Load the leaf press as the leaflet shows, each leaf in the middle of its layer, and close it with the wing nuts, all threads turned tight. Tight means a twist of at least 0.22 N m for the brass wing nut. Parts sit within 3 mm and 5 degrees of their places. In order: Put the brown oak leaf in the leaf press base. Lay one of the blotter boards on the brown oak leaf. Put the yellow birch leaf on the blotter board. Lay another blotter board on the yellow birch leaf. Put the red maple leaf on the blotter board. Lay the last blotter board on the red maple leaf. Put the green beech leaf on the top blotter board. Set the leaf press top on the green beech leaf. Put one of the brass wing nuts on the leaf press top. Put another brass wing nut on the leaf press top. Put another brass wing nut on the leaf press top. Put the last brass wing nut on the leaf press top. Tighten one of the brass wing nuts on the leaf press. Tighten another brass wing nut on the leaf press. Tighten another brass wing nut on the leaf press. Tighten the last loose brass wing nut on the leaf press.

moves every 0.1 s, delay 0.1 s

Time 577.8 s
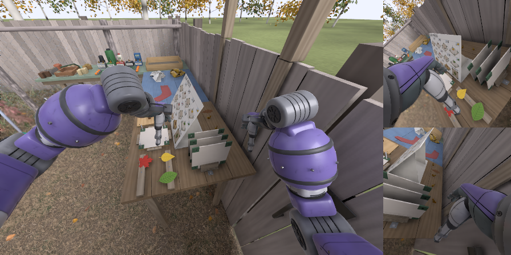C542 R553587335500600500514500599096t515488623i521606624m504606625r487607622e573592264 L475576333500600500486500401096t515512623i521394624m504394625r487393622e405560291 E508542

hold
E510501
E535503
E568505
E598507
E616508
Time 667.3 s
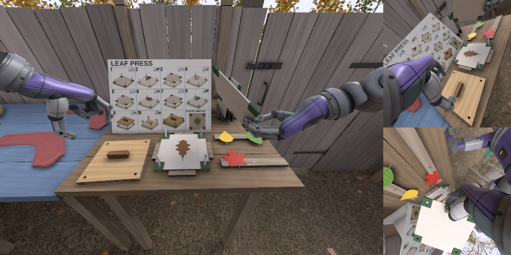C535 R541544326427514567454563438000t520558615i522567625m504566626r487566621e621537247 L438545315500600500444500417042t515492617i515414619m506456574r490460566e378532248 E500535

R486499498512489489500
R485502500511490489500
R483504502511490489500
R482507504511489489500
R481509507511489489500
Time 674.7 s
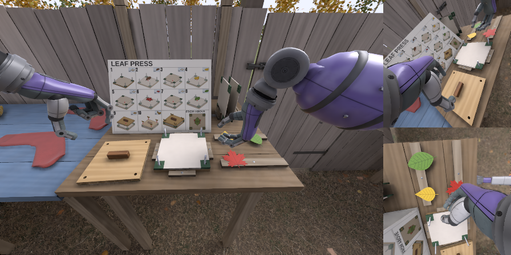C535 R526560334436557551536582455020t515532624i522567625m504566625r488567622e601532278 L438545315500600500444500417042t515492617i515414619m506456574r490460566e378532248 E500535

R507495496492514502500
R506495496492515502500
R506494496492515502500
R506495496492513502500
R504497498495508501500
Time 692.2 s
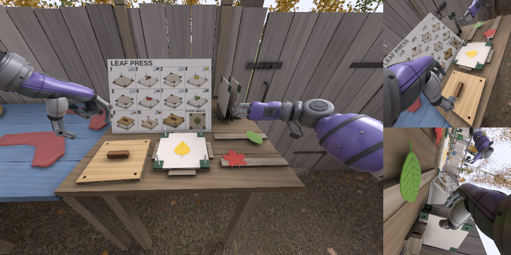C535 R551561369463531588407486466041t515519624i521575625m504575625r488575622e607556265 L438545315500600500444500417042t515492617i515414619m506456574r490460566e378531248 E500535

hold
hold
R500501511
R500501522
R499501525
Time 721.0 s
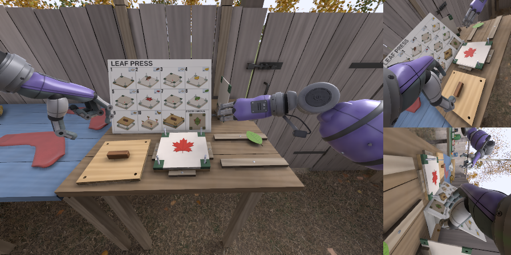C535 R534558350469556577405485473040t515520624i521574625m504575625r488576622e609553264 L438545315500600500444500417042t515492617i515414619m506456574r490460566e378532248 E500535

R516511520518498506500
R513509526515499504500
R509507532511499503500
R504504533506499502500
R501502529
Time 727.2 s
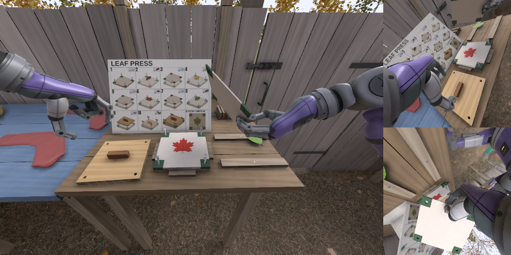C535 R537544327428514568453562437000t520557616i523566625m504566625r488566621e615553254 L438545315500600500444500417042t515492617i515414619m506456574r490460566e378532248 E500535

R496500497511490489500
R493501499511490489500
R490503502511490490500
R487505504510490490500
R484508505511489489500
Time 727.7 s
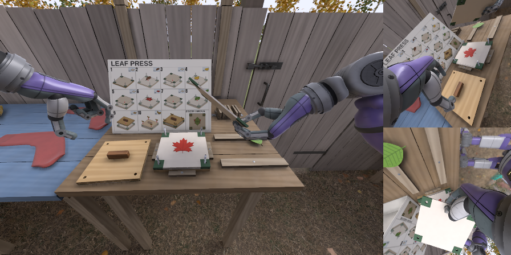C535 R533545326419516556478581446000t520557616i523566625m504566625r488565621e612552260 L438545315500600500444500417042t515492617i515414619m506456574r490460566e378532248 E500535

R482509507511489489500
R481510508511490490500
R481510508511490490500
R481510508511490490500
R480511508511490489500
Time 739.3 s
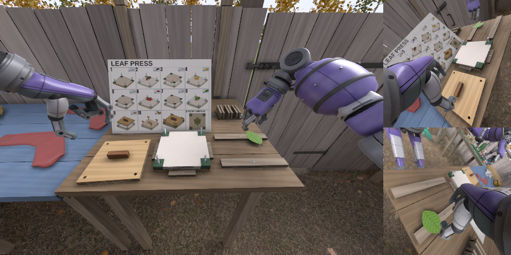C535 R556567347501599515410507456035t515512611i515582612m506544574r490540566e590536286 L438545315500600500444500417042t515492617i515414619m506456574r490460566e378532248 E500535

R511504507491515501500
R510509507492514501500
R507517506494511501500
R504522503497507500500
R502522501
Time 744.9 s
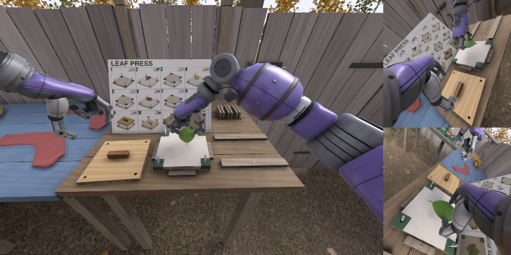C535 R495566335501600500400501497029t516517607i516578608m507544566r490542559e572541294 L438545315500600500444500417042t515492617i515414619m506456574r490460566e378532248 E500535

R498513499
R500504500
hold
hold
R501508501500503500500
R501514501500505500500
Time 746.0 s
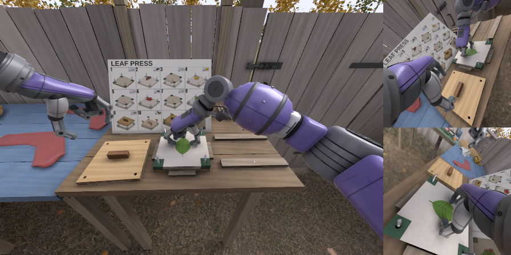C535 R492577334500600500400500502029t516517607i516578608m507544566r490542559e573546293 L438545315500600500444500417042t515492617i515414619m506456574r490460566e378532248 E500535

hold
R500501500500501500500
R499500500
R499499499
R499500499
hold
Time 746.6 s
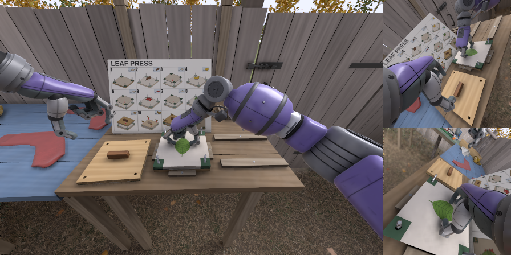C535 R492577334500600500400500502029t516517607i516578608m507544566r490542559e573546293 L438545315500600500444500417042t515492617i515414619m506456574r490460566e378532248 E500535

R500501500
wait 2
Rt499501500i500498500
R500500500t500500499i500499500
Rt500499500i500501501
Rt500498500i499502502
Rt499497501i499503503
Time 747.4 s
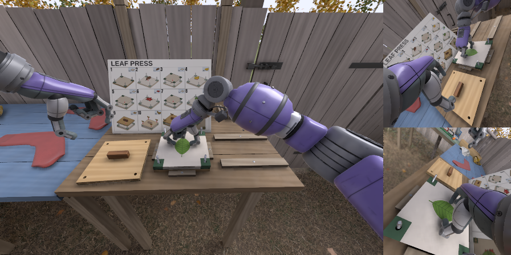C535 R492577334500600500400500503029t516517607i516578608m507544566r490542559e573546293 L438545315500600500444500417042t515492617i515414619m506456574r490460566e378532248 E500535

hold
Rt500499501i499503503
R500500500i499504503
hold
Ri499505502
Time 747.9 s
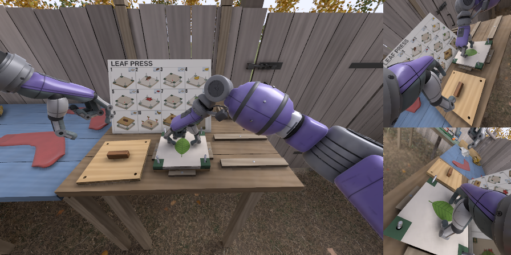C535 R492576334500600500400500502032t515514608i515579611m507544566r490542559e573546293 L438545315500600500444500417042t515492617i515414619m506456574r490460566e378532248 E500535

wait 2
R499501501t499495508i499511510m500500502r500499502
R499499501t499494509i500512510m500500505r500499504
R500498500i500514509m500500506r500499505
R499498500m500500505r500500504
R499490500500500499500i500510501
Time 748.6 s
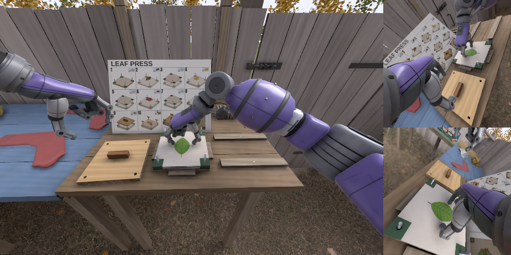C535 R492574334499600501400499503041t515508617i515584621m507544571r490540563e573545293 L438545315500600500444500417042t515492617i515414619m506456574r490460566e378532248 E500535

R500481500m500500502
R507474500i500495497r500500501
R514473500i500492497
R518474501i500494497
R516477501
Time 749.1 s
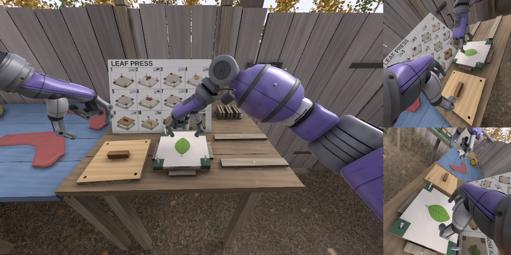C535 R495564334500600501400500503043t515508617i515588620m507544574r490541566e574540293 L438545315500600500444500417042t515492617i515414619m506456574r490460566e378532248 E500535

R509486500i500499499
R504495500
hold
hold
hold
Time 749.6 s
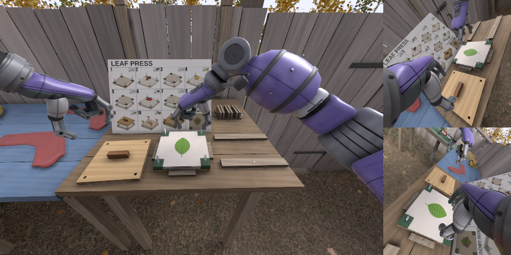C535 R500558334500600501400500503041t515508617i515585618m507544574r490541566e576537293 L438545315500600500444500417042t515492617i515414619m506456574r490460566e378532248 E500535

Lt501502502i501498502m500500504
Lt502508505i503491505m499495522
Lt501514507i505485506m499472544
Lt495515504i505488504m500449543
Lt501511501i506491500m501446525
Lt500506499m502464506
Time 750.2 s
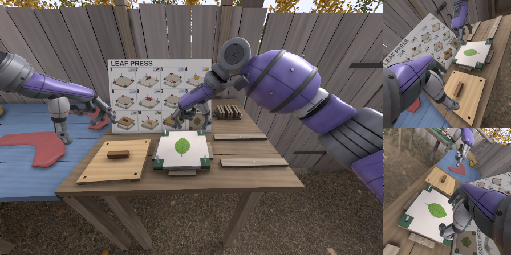C535 R500558334500600501400500503041t515508617i515585618m507544574r490541566e576537293 L438545315500600500444500417077t515507624i520398625m505430619r490460566e378532248 E500535

Lm501484500
hold
R502500500 L500501500500499500500t500497501i500502500m500503500
R512497498500501500500 L501506503500492500500t500492501i500507500m500510500
R525493496500503500500 L502511506500485500500t500489501i500510500m500512500
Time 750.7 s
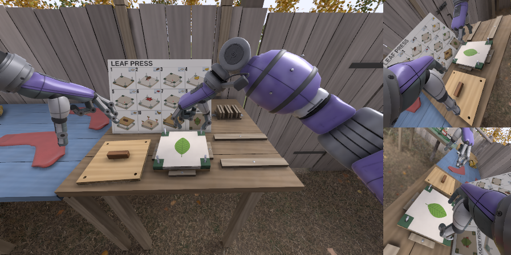C535 R500558334500600501400500503041t515508617i515585618m507544574r490541566e576537293 L438545315500600500444500417096t515512623i524398626m506395625r490460566e378532248 E500535

R536490494500504500500 L504513507500481500500t500488500m500512500
R544489493500504500500 L503513508500480500500t500488500i500509499m500512500
R549488492499504500500 L503513508500481500500t500487500i500510500m500512500
R550487492499504500500 L503513507500482500500t500486500i500511500m500512500
R552487492499504500500 L502513507500481500500t500488500i500512500m500512500
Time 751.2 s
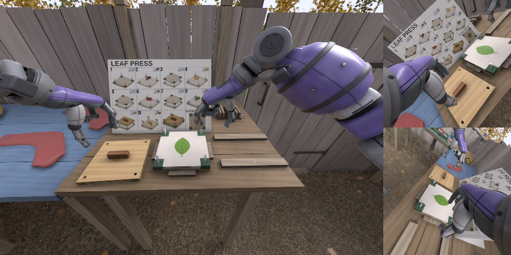C535 R517553331499600501400499508041t515508617i515585618m507544574r490541566e591536285 L439551319500600500471500404067t515495624i523412625m506413625r490460566e379533251 E500535

R551488492499504499500e529491476 L503513507500481500500t500497500i500501500m500502500
R551487492500505499500e527492475 L502519506500484500500t501486498i500507499m500507498r500500498
R552486492500505500500e525494474 L502524505500487500500t500499500i500504500m500503500r500500501
R550487492499504500500 L501526503500492501500i500502500m500501500r500500501
R549487492499504500500 L501525501t501489498i499507499m500507499r500500499
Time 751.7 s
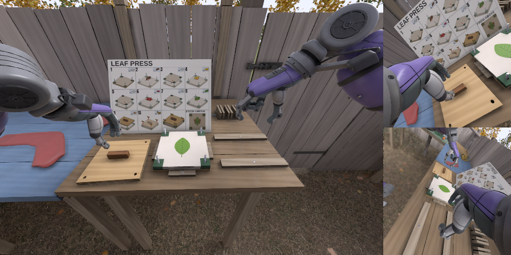C535 R547546327500600501402499518041t515508617i515585618m507544574r490541566e606533272 L440561322501600500505500400035t515477624i524426625m506427624r490460565e382536256 E500535

R544488493500504499500 L500516500t500499500i500501500m500501500r500500499
R535491494500503499500 Lt500492498i500505499m500504499r500500499
R520495497 Lt499506501i501498501m500496501r500500501
R507499500499501500500 Lm500497501
hold
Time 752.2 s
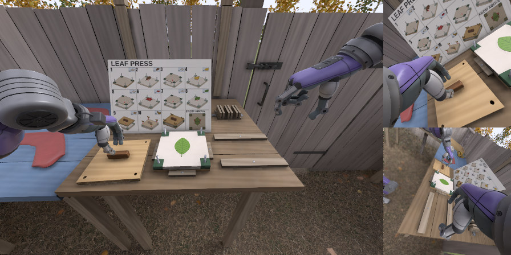C535 R567540323500600500403500523041t515508617i515585618m507544574r490541566e613531263 L440568323500600500507500400029t515474623i523430625m506430624r490460565e382538256 E500535

R499500500 Li500499500
L500502500
L500509500
L500517500
L500518500
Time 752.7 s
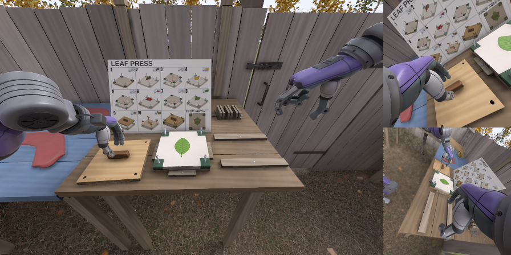C535 R568540323500600500403500524041t515508617i515585618m507544574r490541566e613531263 L440569323500600500507500400037t515479624i524427626m506427625r490460566e382539255 E500535

L500516500
L500509500
L500503500
hold
hold
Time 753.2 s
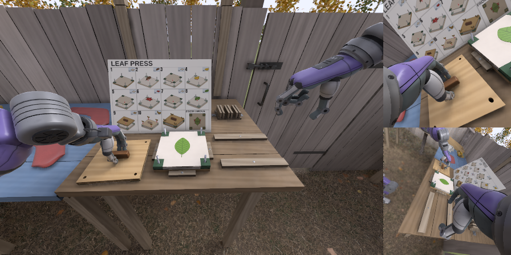C535 R567540323500600500403500524041t515508617i515585618m507544574r490541566e613531263 L440576323500600500507500400037t515479624i524427626m506427625r490460566e381541254 E500535

Lt500494500i500506500m500506500
Lt500489500i500512500m500512500
Lt500488500i500512500m500512500
Lt501495499i499503499m500503499
Lt502486495i499507497m499506496r500500498
Lt503474489i498513495m499512494r500500497
Lt504468485i498517494m499516493r500500497
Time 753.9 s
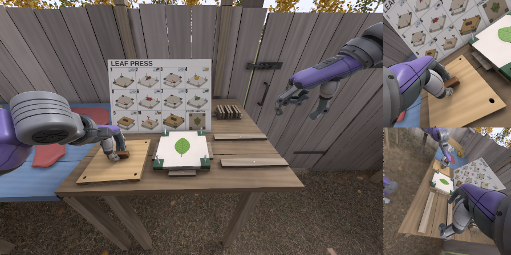C535 R567540323500600500403500524041t515508617i515585618m507544574r490541566e613531263 L440576323500600500507500400014t515468623i523438625m506438624r490460565e381541254 E500535

Lr500500497
Lt504468485i497518493m499516493r500500497
Lr500500497
L500500500t503469485i497517493r500500497
Lt503470486i497515494m500514493r500499497
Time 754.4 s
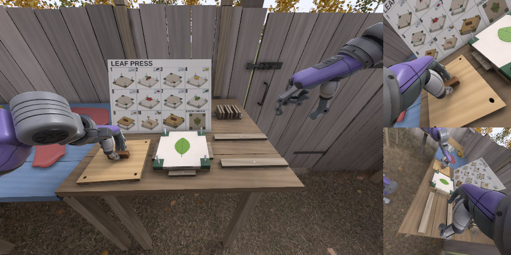C535 R567540323500600500403500524041t515508617i515585618m507544574r490541566e613531263 L440576323500600500507500400012t515466623i524439625m505439624r490460560e381541254 E500535

Lt503473488i497514495m501513494
L500496500t502475489i497513495m501512494r500499498
L500490500t502476490m500511495r500499499e499493501
L500482500r500499499
L500475500t502477491i498512496r500499499
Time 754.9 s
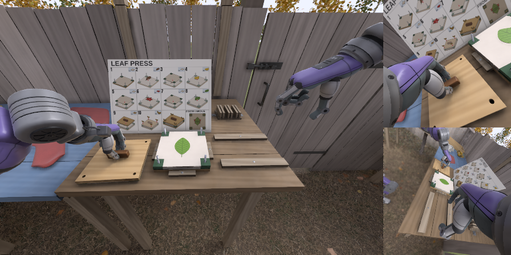C535 R567540323500600500403500524041t515508617i515585618m507544574r490541566e613531263 L440574323500600500507500400012t515466623i524439625m507439625r490458557e381540254 E500535

L502467500
L503461501
L512465502t502478491m499511495
L526476504
L539487507500501500500t502477491
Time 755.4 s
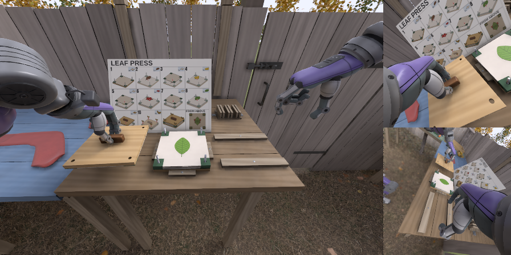C535 R567540323500600500403500524041t515508617i515585618m507544574r490541566e613531263 L442557323500600500507500400012t515466623i523439625m506439625r490457556e384535260 E500535

L546496509500502500500t502476490i498513495m499512494e529496537
L549500509500502500500e532497536
L551500509e537497536
L552501508500502500500t502475490e539498533
L552501508e542496530
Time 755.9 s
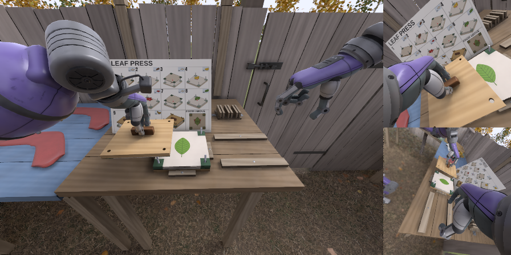C535 R567540323500600500403500524041t515508617i515585618m507544574r490541566e613531263 L466554327500600500505500400012t515466623i523439625m506439624r490457556e401533279 E500535

L547501508500502500500
L541501507
L532504506501501500500
L520510503
L509511501
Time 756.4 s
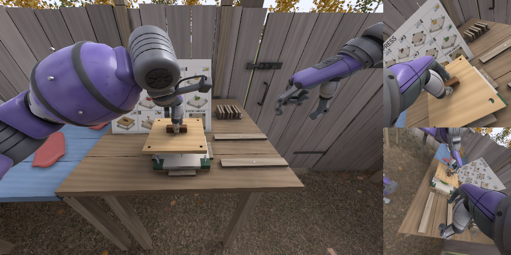C535 R567540323500600500403500524041t515508617i515585618m507544574r490541566e613531263 L490556331499600500502500400012t515466623i523439625m506439624r490457556e420532292 E500535

L503506500
hold
hold
hold
L499502500501500499500
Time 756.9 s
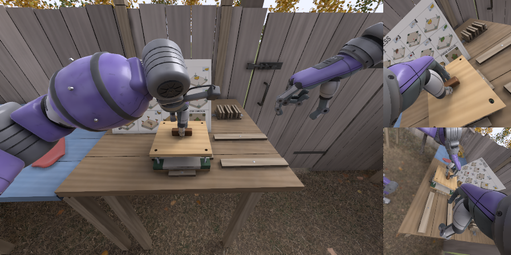C535 R567540323500600500403500524041t515508617i515585618m507544574r490541566e613531263 L492559332500600500502500400012t515466623i523439625m506439624r490457556e422534292 E500535

L499505501
L499506501
L499505500
L499505500
L500505500
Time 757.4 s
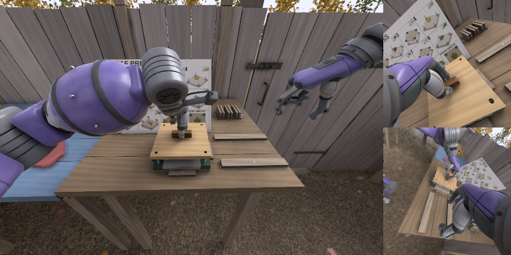C535 R567540323500600500403500524041t515508617i515585618m507544574r490541566e613531263 L492562332500600501502501400012t515466623i523439625m506439624r490457556e421536292 E500535

L500507500
L500509499
L500510500t501475490
L500509500
L500508500
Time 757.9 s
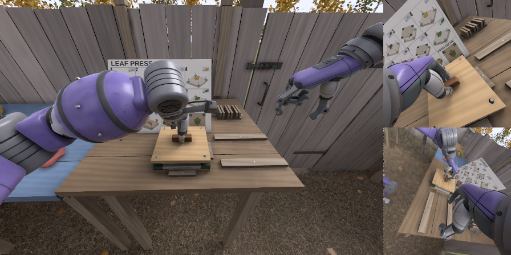C535 R567540323500600500403500524041t515508617i515585618m507544574r490541566e613531263 L492566332500600501502501400012t514466623i523439625m505439624r490457556e420538292 E500535

L500506500
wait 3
L500500500t500487496i499507498m500506497
Lt500501500i500501500m500501500
Li500499500m500499500
Lt500501500i500498500m500498500
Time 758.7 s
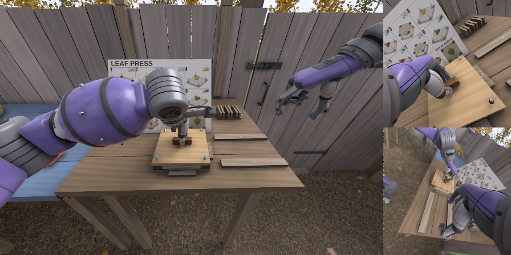C535 R567540323500600500403500524041t515508617i515585618m507544574r490541566e613531263 L492569332500600501502501400014t514468624i523439625m506438625r490457556e420540291 E500535

Lt500501500i500498500m500498500
Lt500502500i500497500m500497500
Lt500507500i500494500m500494500r500501504
Lr500501505
Lt501505500i500496500r500501505
Lm501499500r500501505
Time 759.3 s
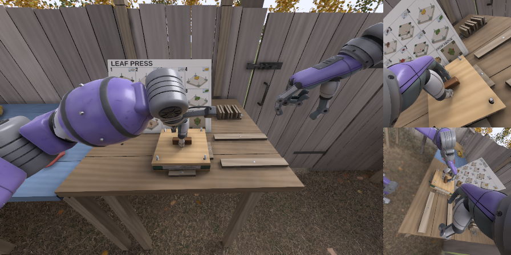C535 R567540323500600500403500524041t515508617i515585618m507544574r490541566e613531263 L492569332500600501502501400027t514474624i523432625m506432625r490458559e420540291 E500535

L500499500r500501505
L500498500
L500494500t500500501e498494500
L500490500r500500501
L500483500
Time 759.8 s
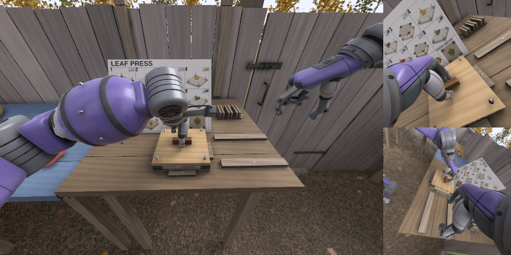C535 R567540323500600500403500524041t515508617i515585618m507544574r490541566e613531263 L492568332500600501502501400031t515476624i524430625m507431625r490460565e420539291 E500535

L500477500
L498470499
L496466497500502500500e497478499
L489466493500506500500e486472493
L480473487500510500500e473479486
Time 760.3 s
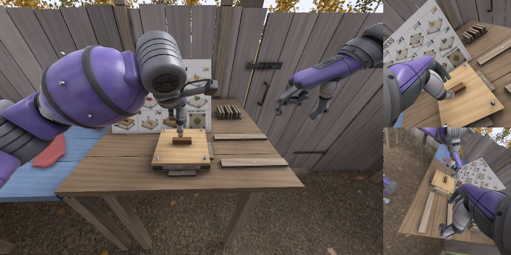C535 R567540323500600500403500524041t515508617i515585618m507544574r490541566e613531263 L491555331501600501501501400030t515476625i524430625m507431625r490460566e421531292 E500535

L472481482500514500500e466493481
L467486479499517500500e461501476
L465488477499518500500e458503471
L464490477499518500500
L465490477499518500500
